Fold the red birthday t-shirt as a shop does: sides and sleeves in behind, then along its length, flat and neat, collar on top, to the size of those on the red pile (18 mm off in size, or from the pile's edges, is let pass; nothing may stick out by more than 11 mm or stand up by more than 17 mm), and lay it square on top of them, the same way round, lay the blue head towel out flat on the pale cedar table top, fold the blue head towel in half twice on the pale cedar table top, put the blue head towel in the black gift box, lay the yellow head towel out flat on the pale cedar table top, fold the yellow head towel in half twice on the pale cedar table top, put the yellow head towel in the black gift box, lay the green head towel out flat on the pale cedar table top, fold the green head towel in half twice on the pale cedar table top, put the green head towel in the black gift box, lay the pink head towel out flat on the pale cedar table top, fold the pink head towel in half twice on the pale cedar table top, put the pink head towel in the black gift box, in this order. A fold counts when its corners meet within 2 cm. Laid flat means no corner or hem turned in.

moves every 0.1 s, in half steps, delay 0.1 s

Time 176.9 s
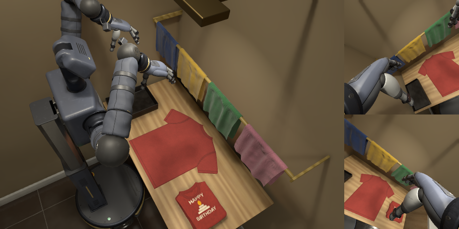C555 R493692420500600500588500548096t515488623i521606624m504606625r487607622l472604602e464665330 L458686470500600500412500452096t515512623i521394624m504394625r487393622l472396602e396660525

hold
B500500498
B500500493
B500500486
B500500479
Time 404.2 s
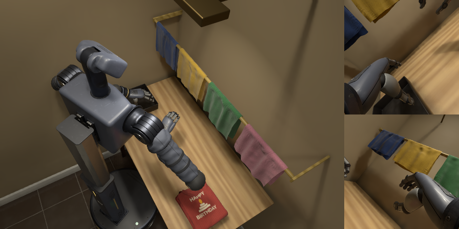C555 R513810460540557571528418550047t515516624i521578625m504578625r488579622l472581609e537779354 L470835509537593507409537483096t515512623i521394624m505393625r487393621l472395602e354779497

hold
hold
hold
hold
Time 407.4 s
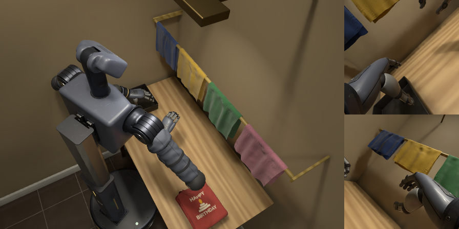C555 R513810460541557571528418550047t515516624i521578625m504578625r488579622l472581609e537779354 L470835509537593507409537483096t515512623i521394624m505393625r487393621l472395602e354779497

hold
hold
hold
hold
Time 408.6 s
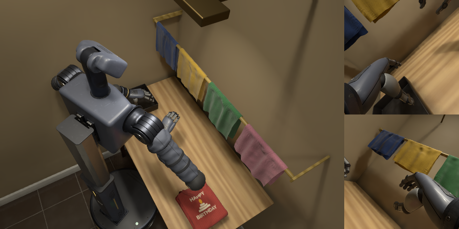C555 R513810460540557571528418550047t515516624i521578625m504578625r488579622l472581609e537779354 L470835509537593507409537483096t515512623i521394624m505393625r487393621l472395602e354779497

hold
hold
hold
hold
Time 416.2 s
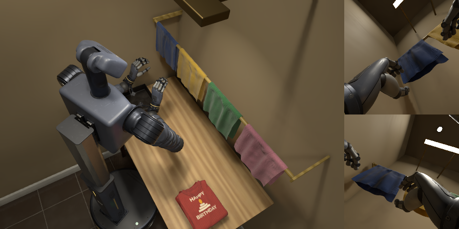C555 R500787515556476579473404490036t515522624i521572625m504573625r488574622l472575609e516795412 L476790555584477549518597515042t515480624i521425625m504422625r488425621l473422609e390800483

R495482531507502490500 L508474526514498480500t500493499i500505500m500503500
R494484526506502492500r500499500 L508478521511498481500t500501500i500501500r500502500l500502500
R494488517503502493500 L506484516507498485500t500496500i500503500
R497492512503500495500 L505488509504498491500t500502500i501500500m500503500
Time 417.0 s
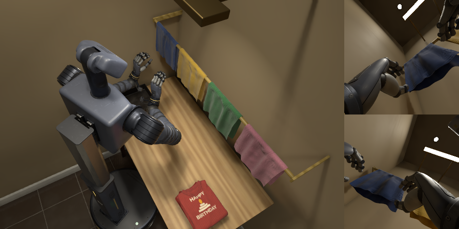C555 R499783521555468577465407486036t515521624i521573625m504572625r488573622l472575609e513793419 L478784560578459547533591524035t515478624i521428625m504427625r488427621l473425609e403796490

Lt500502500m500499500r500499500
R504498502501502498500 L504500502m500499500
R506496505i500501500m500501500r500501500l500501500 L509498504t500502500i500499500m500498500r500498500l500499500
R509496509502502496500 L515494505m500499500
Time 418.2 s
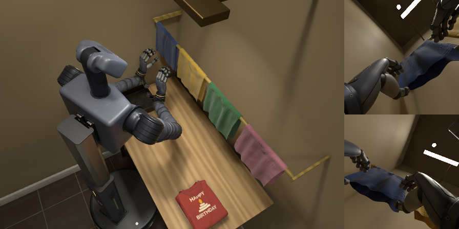C555 R507778528554459573457412483042t515518624i521576625m504576625r488576622l472578609e514789426 L488780564577457547535590526047t515484624i521422625m504422625r488421621l473419609e413791495

R524486515502500496500 L522486510501500498500
R523484513e513486515 L520484509
R519482511501500498500 L518482508
R510476507 L508478506
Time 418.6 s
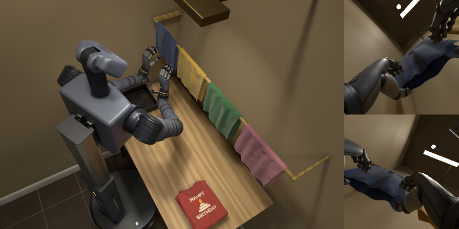C555 R512774531553456572454413481044t515517624i521576625m504576625r488577622l472578609e517785429 L493776566576456547536590526050t515486624i521421625m504421625r488421621l472419609e419787499

R502472501 L500472504
R497470496 L494472504
R497472496 L491474505
R496476498 L489480510
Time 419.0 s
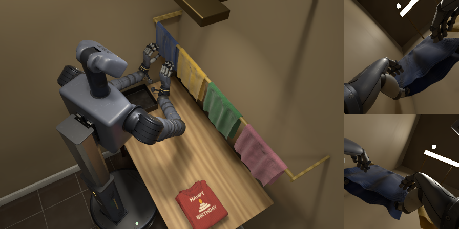C555 R512769531553456572454413482044t515517624i521576625m504576625r488577622l472578609e519785428 L493771567577456547535590526050t515486624i521421625m504421625r488420621l472419609e417788498

R496484498 L487486514
R496490498 L490492513
R496494498 L491496509
R498496499
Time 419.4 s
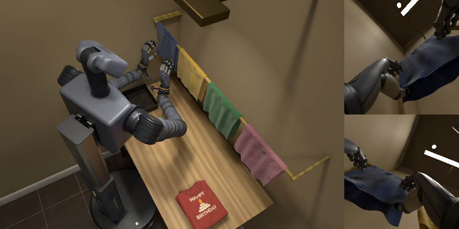C555 R511766531553456572454413482044t515517624i521576625m504576625r488577622l472578609e521784427 L490768570577456547535590526050t515486624i521421625m504421625r488420621l472419609e415788499

hold
L500500500
hold
hold
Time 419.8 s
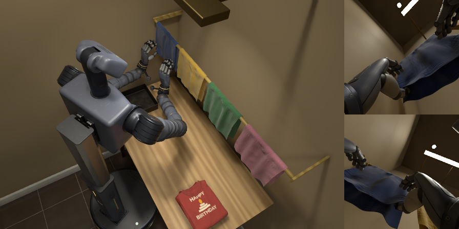C555 R511766531553456572454413482044t515517624i521576625m504576625r488577622l472578609e521784427 L490768570577456547535590526050t515486624i521421625m504421625r488420621l472419609e415788499

hold
hold
hold
hold
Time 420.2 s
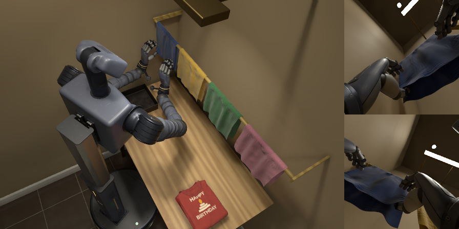C555 R511766531553456572454413482044t515517624i521576625m504576625r488577622l472578609e521784427 L490768570577456547536590526050t515486624i521421625m504421625r488420621l472419609e415788499

Rt500502500i500498500m500498500r500498500l500499500 Lt500498500i500502500m500502500r500501500l500502500
R503502499t501504500m500499500r500494500l500494500 L500502500t501496500m500501500r500506500l500506500
R503504499t501509499i500495500m500498500 L502504501t501490499i500504499m500502499
R503506499t500505500i500495500m500495500r500495500l500495500 L502506501t500495500i500505500m500505500l500505500
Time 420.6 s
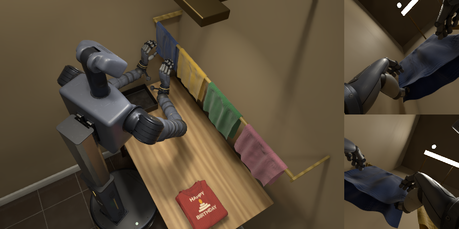C555 R512766531553456572454413482038t515521624i521573625m504575625r488572622l472574609e521784427 L490769570577456547535590526044t515482624i521424625m504422625r488425621l472424609e415788500

Rt500503500 L502504501t500496500i500505500r500503500l500503500
R500504500t500502501i500495500m500495500r500496500l500496500 L502504501t500498501m500504501r500505500l500505500
R500504500t500503500m500495500 L502504501t500497500i500505500m500505500
R502504501t500504499i500497499m500499499r500495500l500495500 L500504500t500497500i500505500m500505500r500504500l500505500
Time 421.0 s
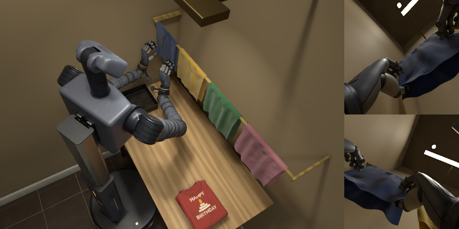C555 R512767531553456572454413482028t515525625i521567626m504569625r488568622l472570609e520785427 L491770571576456547535590526033t515477624i521429625m504428625r488430621l472429609e416787500

R502504501t500511497i500494498m500497499r500495500l500495500 L500504500t500496500m500505500r500504500
Rt501517496i500491498m500496499r500495500l500495500 L502506501i500505500m500505500r500504500l500505500
R501502498t501514496 L503504499t500496500i500505500m500505500r500504500
R503504499501500503500i500495499m500496500 L503504499t500496500i500505500m500505500r500504500l500505500
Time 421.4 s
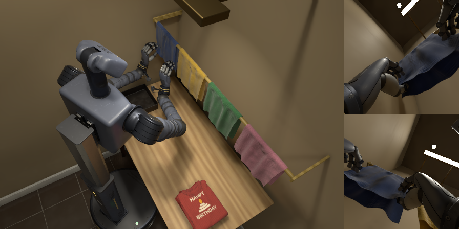C555 R512768531553456572454413482006t516540621i521559623m504564624r488562622l472564609e520785427 L491771571577456547536590526023t515473624i521435625m504434625r488435621l472434609e417787501

R503504499t500504499i500496500m500496500r500497500l501497500 L500504500t500496500i500505500m500505500r500504500
R502504501500500500500i500497500 L500504500t500496500i500505500m500505500r500504500l500505500
R502504501t500503499i500496499m500497499r500497500l500497500 L501504503t499496500i500505500m500505500r500504500
R500504500t500505499i500495498m500497499r500497500l500497500 L502504501t499496500i500505500m500505500r500504500l500505500
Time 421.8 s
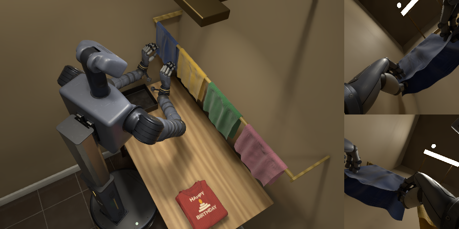C555 R512769531554456572454413481001t516542620i521557624m504561624r488559622l473561609e519785428 L491772571577456547535590526012t515468624i521441625m504441625r488440621l472439609e418786501

R500504500 L502504501t500495500i500505500m500505500r500505500l501505500
R500504500i499495499m500498500 Lt500495500i500505500m500505500r500505500l501505500
Rt500505498m500498500r500498500l500499500 L500502500t500495500i500506500m500505500r500505500l500505500
Rt501506498i499494498l500498500 Lt500495500i500506500m500506500r500505500l500505500
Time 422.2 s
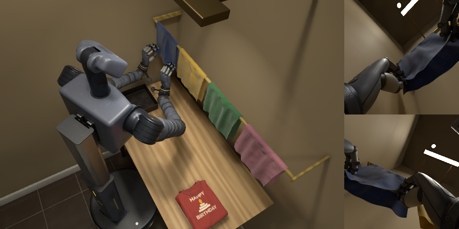C555 R513770531554456572454413481000t516543621i521557624m504559624r488557622l473559609e519785428 L491772571576456547536590526002t515463624i521446626m504446626r488445621l473444609e419786501

R501500498i500493498m500498500r500498500 Lt500495500i500507499m500506500r500505500l500505500
Rt501507498 Lt500494500m500505500r500505500l500504500
Rm500498500l500499500 Lt500492499r500504500
Rt501508498i499493498r500499500l500499500 Lt500492497m500503498r500503500
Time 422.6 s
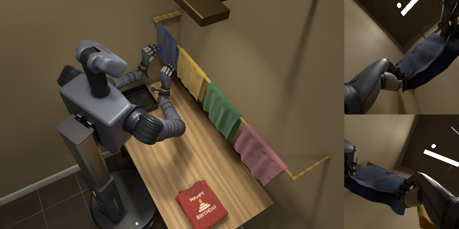C555 R513770531554456572455413481000t516543621i521557625m504557624r488555622l472557609e519785428 L491773571577456547536590526000t515462626i522450626m504451627r488451622l472450609e419785501

Rt501508497i499492497m500497499r500498500l500498500 Lt501485495i498508497m500505497
Lt502479492i498512495m501507496
Rt501509497i500491497 Lt502477492i498512495
hold
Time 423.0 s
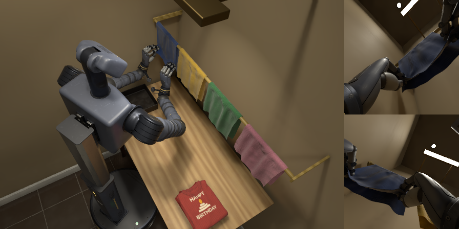C555 R513770531554456572454413481000t516543622i521557625m504556624r488553622l472555609e519785428 L491773571577456547536590526000t515462625i521451625m504452626r488453622l472451609e419785501

Lm500506497
Ri499490497m500497500r500499500l500499500
Rm500497499
Rt501510496
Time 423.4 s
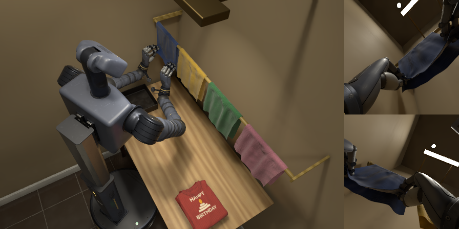C555 R513770531554456572454413481000t516543622i521557625m504556625r488552622l472554609e519785428 L491773571577456547535590526000t514461626i521451625m504452626r488453622l472451609e419785501

Ri499490497m500497499r500499500l500499500
R500500500r500499500
hold
Rt501511496i500489496m501497499r500499500l500499500
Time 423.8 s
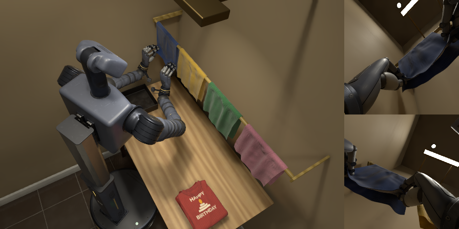C555 R513770531554456572454413481000t516543622i520556626m504555624r488551622l472553609e519785428 L491773571577456547535590526000t514461626i521451625m504452626r488453622l472451609e419785501

hold
Rt501512496r500499500
R493498497499500502500m500497499 L493498497499500502500
R485494491496502503500 L484496492
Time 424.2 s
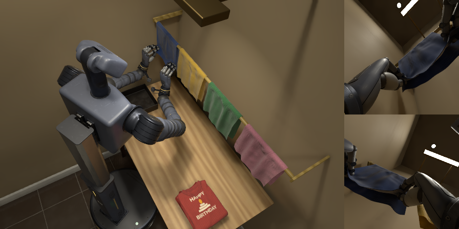C555 R512770531554457572455413481000t516543623i521556626m505555625r488551622l472552609e519785428 L491773571577456547535590526000t514461626i521450625m504452626r488453622l472451609e418786501

R474490486496502505500t501512495m500496498r500499500l500499500e506508483 L471492486499500502500
R463488480495502506500e505510480 L463486480498500504500
R454482476492502507500 L455482474497500505500
R449476472489504508500 L449478472497500505500
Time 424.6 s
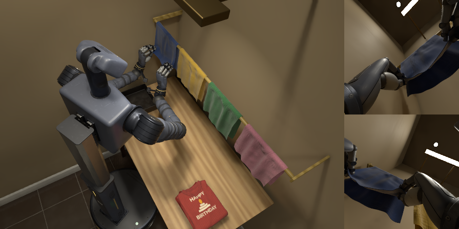C555 R506768528556462573458410486000t516543623i521556626m504555625r488550622l472552609e520787425 L485771568578459547533591525000t514461626i521450625m504452626r488453622l472451609e409791497

R449472472489504510500 L447472471496500505500
R453468474490502511500 L451468473496500505500
R455464474493498510500 L453464474497500507500
R456460475496496509500e491508487 L456462477497500507500
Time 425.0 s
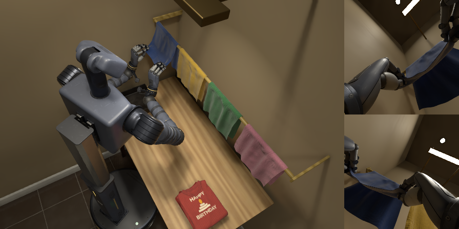C555 R496762522560472575465407494000t516543623i521556626m504555625r488550622l472551609e517791418 L474765562580464549529593522000t514461626i521450625m504452626r488453622l472451609e393797489

R458456476496496509500e490506493 L456456477495500506500
R459452479496496509500 L457450478494500508500
R462448478496496509500 L459446479496500509500
R464444479496496509500 L464444479496500509500
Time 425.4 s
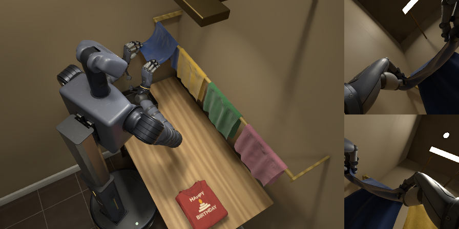C555 R486751517560480578472404496000t516543623i521556626m504555625r488550622l472551609e513794416 L464754557582472550522596518000t514461626i521450625m504452626r488453622l472451609e376797483

R466444482496496509500 L466444482494498508500
R470442484498494510500e476504509 L470442484494498508500
R475442486498496508500e479502512 L474442486495500506500
R477442487498496508500e475502515 L477442487497500505500
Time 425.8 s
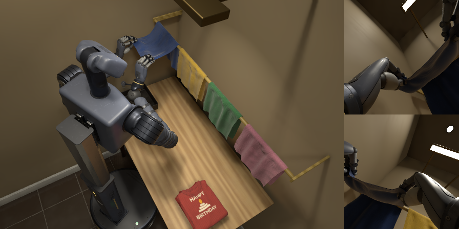C555 R480739513559486580479402498000t516543623i521556626m504555625r488550622l472551609e508795417 L458742553583480552515598514000t514461626i521450625m504452626r488453622l472451609e366795481

R479442488499496506500e473500516 L479442488497500505500
R481440489499496506500e484492526 L480440491497500505500
R483438490499498506500e500480542 L481440489496500505500
R483436490499498506500e515468553 L483438490496500505500
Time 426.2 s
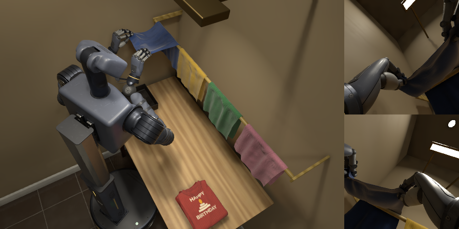C555 R475726511557490581484401499000t516543623i521556626m504555625r488550622l472551609e504794423 L454729551584484552511599512000t514461626i521450625m504452626r488453622l472451609e361792483

R486436491499496506500e519458559 L486436491497498505500
R488436492497496505500e520452560 L487434494497498505500
R490440493497498505500e518452557 L489440495496500505500
R492448494499498506500e512454550 L492446494
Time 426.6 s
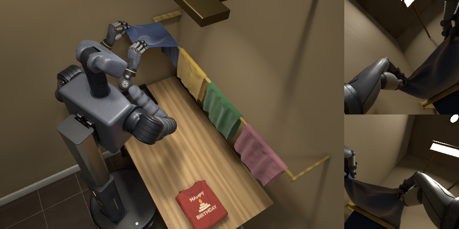C555 R473713509556493583489401500000t516543623i521556626m504555625r488550622l472551609e508784435 L451716549584490553507599509000t514461626i521450625m504452626r488453622l472451609e358788488

R495460496e509462537 L495458496499500502500
R499470497498498504500e508472526 L498472499
R501484498e504484515 L498484499499500502500
R500494500
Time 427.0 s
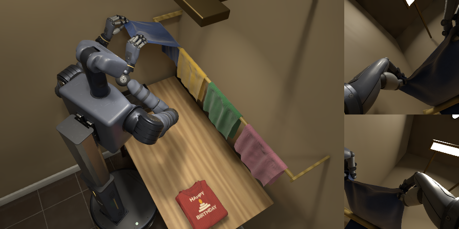C555 R472707509555496583491400501000t516543623i521556626m504555625r488550622l472551609e510778441 L450710549585491553506600508000t514461626i521450625m504452626r488453622l472451609e358786491

L501498498
hold
hold
hold
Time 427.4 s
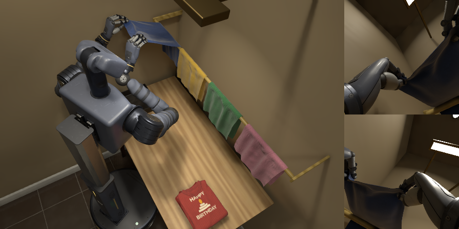C555 R472706509555496583491400501000t516543623i521556626m504555625r488550622l472551609e510778442 L450709549585491553505600508000t514461626i521450625m504452626r488453622l472451609e358786491

hold
hold
hold
hold
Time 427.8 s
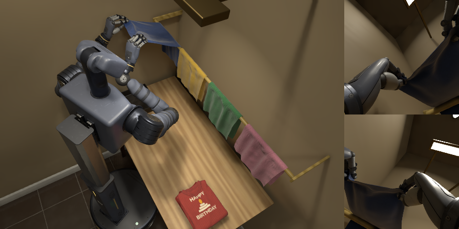C555 R472706509555496583491400501000t516543623i521556626m504555625r488550622l472551609e510778442 L450709549585491553505600508000t514461626i521450625m504452626r488453622l472451609e358786491

hold
R501490498e503490508 L500490500499500502500
R499478497499500502500e507476519 L498480499
R498466499497500501500e508462530 L498466499498498504500
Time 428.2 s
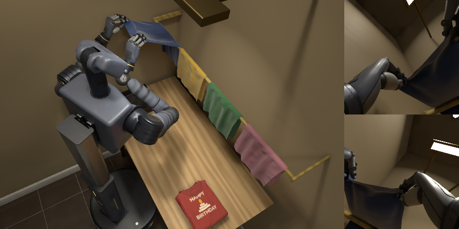C555 R472704509555496583492400501000t516543623i521556626m504555625r488550622l472551609e511776443 L450707549585492553505600507000t514461626i521450625m504452626r488453622l472451609e358785493

R496456498496500503500e509450537 L498456499
R497444496496500505500e509432546 L497444496497500505500
R497436496494500504500e510416549 L497436496496500505500
R497432496494502504500e511408547 L496432498496500505500
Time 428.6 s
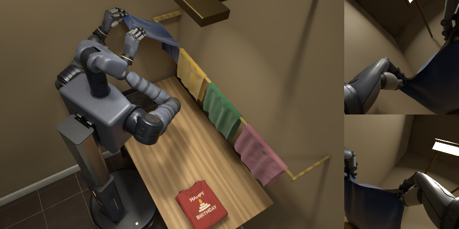C555 R471693509555500583494400504000t516543623i521556626m504555625r488550622l472551609e513762453 L450696549585496553501600505000t514461626i521450625m504452626r488453622l472451609e359779501

R497430496494502504500e511402543 L497432496496500505500
R497430496494500504500e508400535 L499432497497498507500
R499518506501500498500e495522491 L498504508498500499500
Re495566478
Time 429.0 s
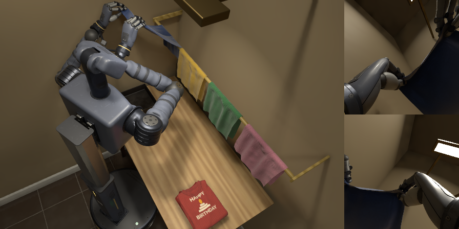C555 R471685508556503583495400507000t516543623i521556626m504555625r488550622l472551609e514750458 L449691548585498553500600504000t514461625i521450625m504452626r488453622l472451609e359776505

R503528504
hold
hold
hold
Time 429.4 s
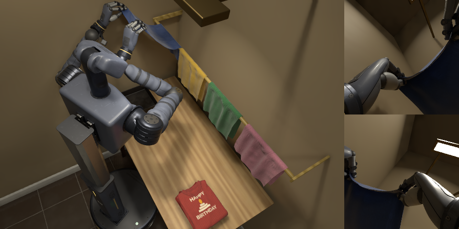C555 R471688508556502583495400506000t516543623i521556626m504555625r488550622l472551609e514754456 L450691549585498553500600504000t514461625i521450625m504452626r488453622l472451609e359776505

L496500503
hold
hold
hold
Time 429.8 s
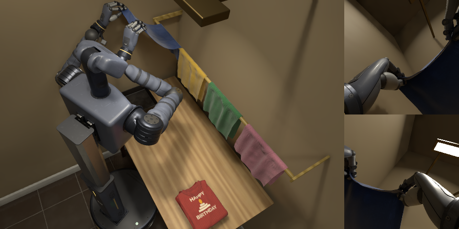C555 R472688508556502583495400506000t516543623i521556626m504555625r488550622l472551609e514754456 L449691549585498553500600503000t514461625i521450625m504452626r488453622l472451609e358776505

hold
hold
hold
hold
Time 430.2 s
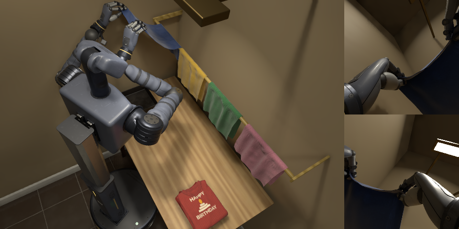C555 R472688508556502583495400506000t516543623i521556626m504555625r488550622l472551609e514754456 L449691549585498553500600504000t514461625i521450625m504452626r488453622l472451609e358776505

hold
hold
Le512510499
Le526520497
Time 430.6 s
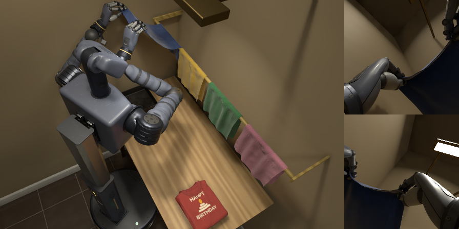C555 R472688508556502583495400506000t516543623i521556626m504555625r488550622l472551609e514754456 L449691549585498553500600504000t514461625i521450625m504452626r488453622l472451609e358776505

Le535524496
L503500499e539526496
Le546528495
Le555530495
